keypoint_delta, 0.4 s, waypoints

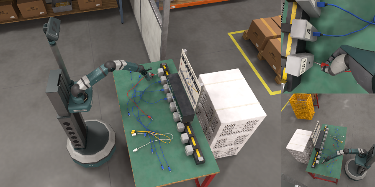R 82 1838 1633, 49 47 74, 4 83 -55, 2, tips 18 35 125, 16 58 125, 6 45 62. Base. Camera 1874, -2 80 60, 100 2 0

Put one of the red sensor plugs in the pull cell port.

R511503496492495507496487512t501516495i502485495m501500500 B500500500
